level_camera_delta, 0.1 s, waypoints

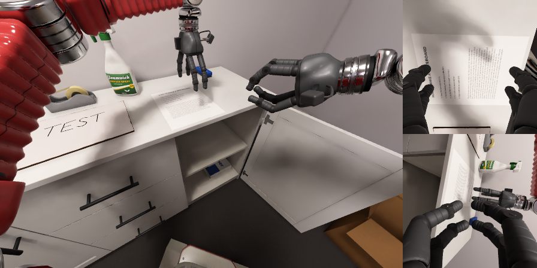R 133 152 321, -71 40 58, -35 -92 20, 12, tips 18 -18 145, 18 10 143, -18 10 143, -18 -9 143. L -38 207 517, 0 100 0, 48 0 -87, 125, tips 18 71 147, 18 -70 147, -18 -70 147, -18 70 147. Head 16 44. Camera 1119, 0 70 72, 100 0 0

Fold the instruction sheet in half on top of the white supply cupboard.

R477524499489521499506t500499502i500509504m500509503r500491503 L500501501500500500499t500500501i500500500m500500500r500501500 E503502
